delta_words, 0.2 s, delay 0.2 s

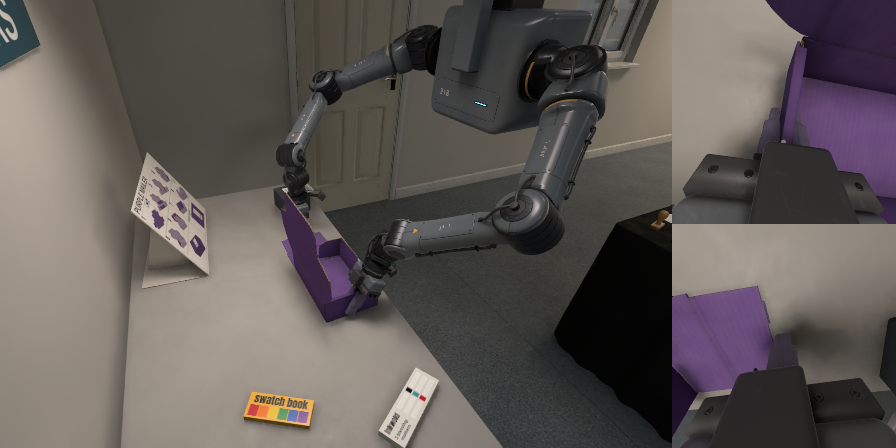R -124 739 1084, 0 100 0, -42 0 91, 0. L 48 734 701, -46 86 -22, -43 0 90, 14. Base. Camera 760, 1 55 84, 100 -2 0

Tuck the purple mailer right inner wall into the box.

R right 4 down 9 near 7 tipaway 0 L down 6 tipnear 1 tipleft 1 close 2 B500500500
